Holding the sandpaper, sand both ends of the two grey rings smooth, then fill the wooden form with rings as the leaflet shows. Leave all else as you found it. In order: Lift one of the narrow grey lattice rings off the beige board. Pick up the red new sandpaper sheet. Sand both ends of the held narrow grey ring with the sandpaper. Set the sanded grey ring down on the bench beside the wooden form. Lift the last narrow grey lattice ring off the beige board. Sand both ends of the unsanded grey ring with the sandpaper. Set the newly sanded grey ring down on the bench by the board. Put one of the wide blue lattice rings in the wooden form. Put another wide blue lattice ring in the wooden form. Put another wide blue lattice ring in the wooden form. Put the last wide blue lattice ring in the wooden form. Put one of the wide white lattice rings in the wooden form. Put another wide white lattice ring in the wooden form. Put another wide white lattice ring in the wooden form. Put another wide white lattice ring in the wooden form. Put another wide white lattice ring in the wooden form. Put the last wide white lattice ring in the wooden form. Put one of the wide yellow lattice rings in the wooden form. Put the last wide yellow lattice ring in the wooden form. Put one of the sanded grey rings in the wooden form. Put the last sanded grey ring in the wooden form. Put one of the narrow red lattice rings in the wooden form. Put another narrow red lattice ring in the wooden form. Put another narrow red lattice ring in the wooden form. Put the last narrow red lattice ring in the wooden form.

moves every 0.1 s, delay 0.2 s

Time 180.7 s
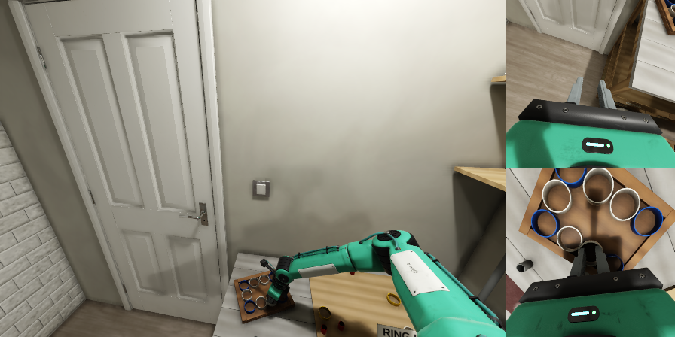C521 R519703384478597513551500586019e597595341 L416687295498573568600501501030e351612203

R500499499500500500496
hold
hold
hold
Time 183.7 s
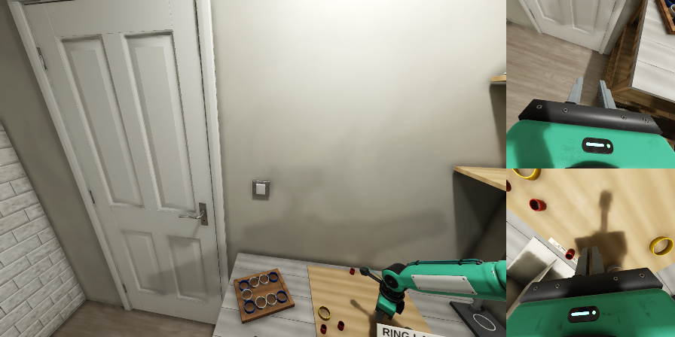C521 R626692358496600502568501573007e645569297 L416687296498573568600502501030e350612203

R550504487498503497500
R543508488499503498500
R527513492
R512515496
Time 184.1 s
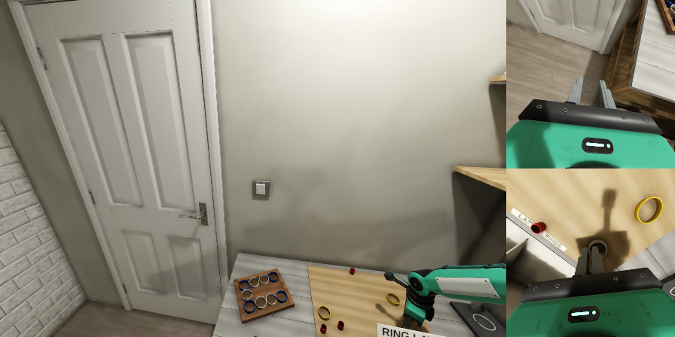C521 R646695353499600500572501570007e646568294 L416687296498573568600502501030e350612204

R502510498
R501502499500500499500
hold
hold
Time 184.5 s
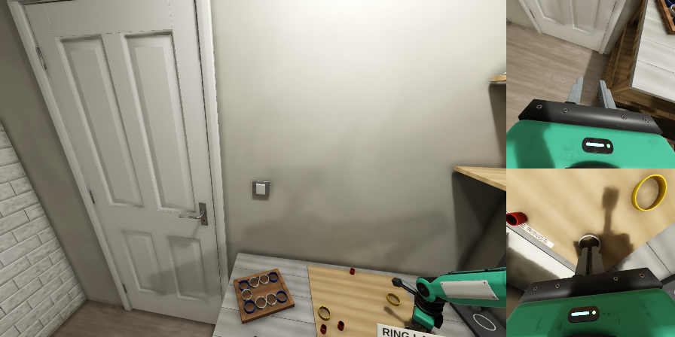C521 R648699352500600500572500570007e645569296 L416687296498574568600502501030e350612203

R499499499
hold
R498499499
R498499499
hold
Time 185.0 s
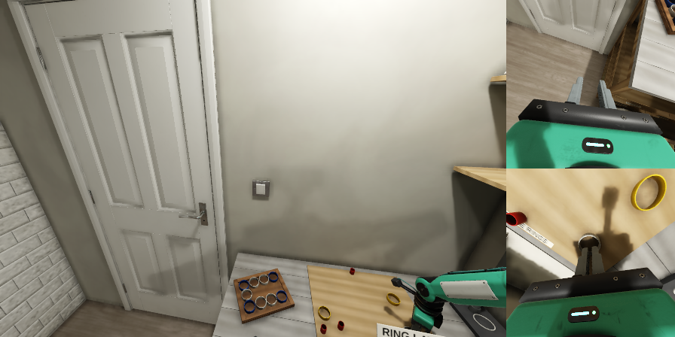C521 R647699352500600500572500570007e645569296 L416687296498573568600502501030e350612203

hold
R499506499
R498513500
R497516500
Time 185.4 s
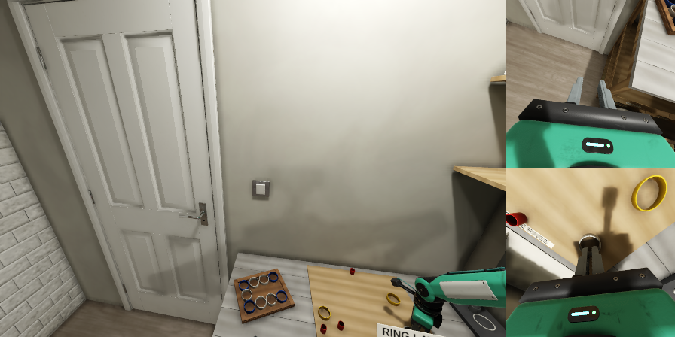C521 R647700353500600500572500570007e645570297 L416687296498573568600502501030e350612204

R498514499
R499508499
R499503499500500500518
hold
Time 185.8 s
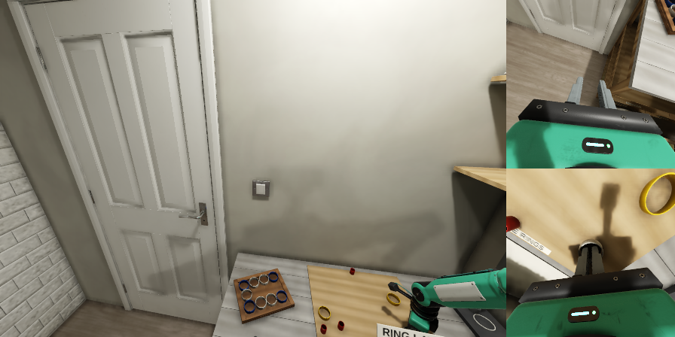C521 R646706353500600500572500570007e642573301 L416687296498573568600502501030e350612203

R500500499
R500500499
hold
hold
R500491499
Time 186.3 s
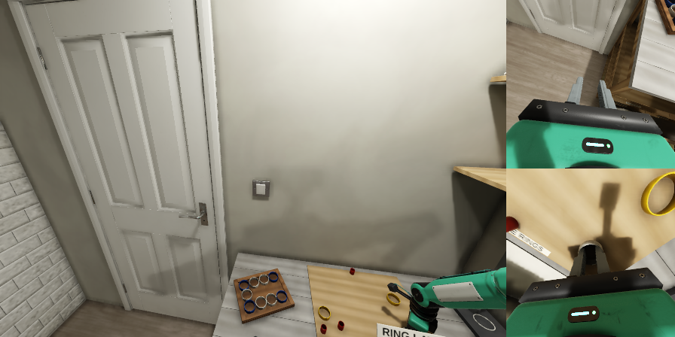C521 R647706353500600499571500570020e642574302 L416687296498573568600502501030e350612204

R499481499
R494468501500499500500
R485462504500498500500
R469471511500494500500
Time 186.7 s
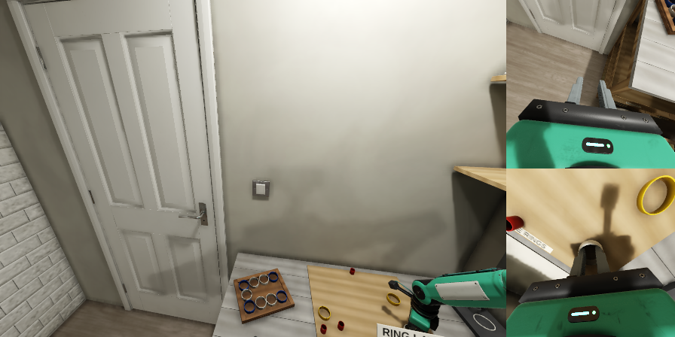C521 R645697353500600499571500571020e645570297 L416687296498573568600502501030e350612203

R456487516500491500500
R448497520500490500500
R448499520500491500500
R447499519500490500500
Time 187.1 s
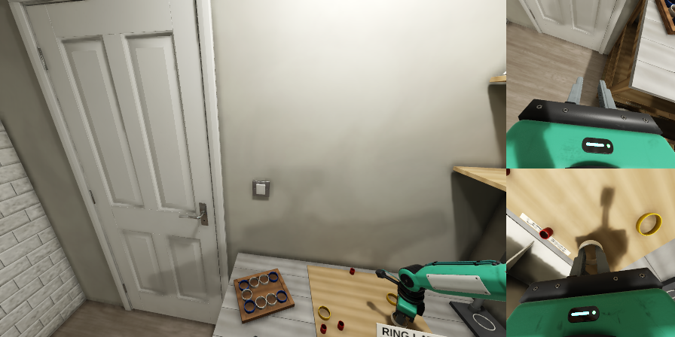C521 R630692360500600500563500578020e645569298 L416687296498573568600502501030e350612204

R448498518500490500500e486510526
R448498518500490500500e484507528
R447499519501491500500
R447499519500491500500
